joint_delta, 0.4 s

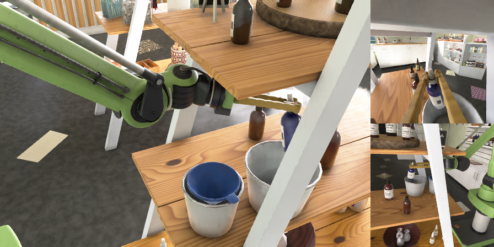R joints -7 8 130 -73 34 63, 794 -40 245, 89 -42 -18, -38 -90 21, 13. Torso joints 25. Camera 310 -554 656, 33 75 -57, 91 -40 -1

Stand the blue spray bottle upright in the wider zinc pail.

R503516520544541511487
